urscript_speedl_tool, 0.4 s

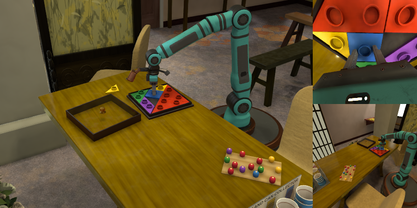R -16 1003 1832, 2 100 -1, -3 -1 -100, 45. Base. Camera 1041, 0 51 86, 100 0 0

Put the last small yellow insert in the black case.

speedl(in_tool([-0.026, -0.007, -0.070, 0.00, 0.00, 0.02]), a=5)
rq_move(150)
set_base([0.000, 0.000, 0.000])
